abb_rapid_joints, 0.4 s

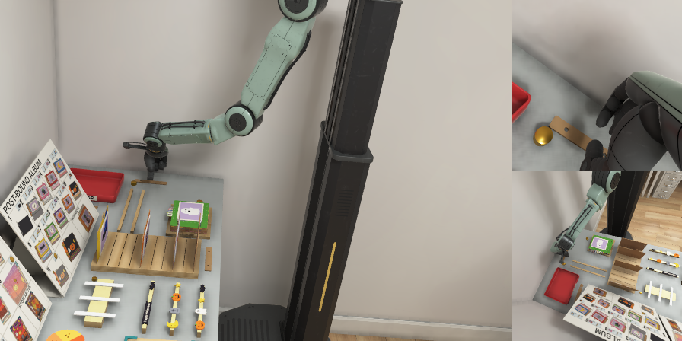R joints 25 13 58 -39 -61 82, 492 -310 25, 0 0 -100, -2 -100 0, 11, tips 22 35 128, 24 78 131, 8 53 89, -13 49 80. Torso joints 822. Base. Camera 326 1595 1071, -10 -88 -46, -99 5 12
MoveAbsJ [25.2,12.9,58.3,-39.1,-60.9,82.4], vmax, fine, tool0;
g_MoveTo 11.2;
Set_thumb [22.4,34.9,128.1];
Set_index [23.6,77.8,130.6];
Set_middle [7.9,52.6,89.3];
Set_ring [-13.4,48.8,79.6];
Set_torso [822.4];
Set_base [0.0,0.0,0.0];

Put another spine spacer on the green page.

MoveAbsJ [25.3,15.2,50.4,-41.4,-56.5,86.7], vmax, fine, tool0;
g_MoveTo 10.8;
Set_thumb [22.6,34.4,128.3];
Set_index [23.8,78.0,130.1];
Set_middle [7.1,52.6,89.5];
Set_ring [-13.4,48.9,79.8];
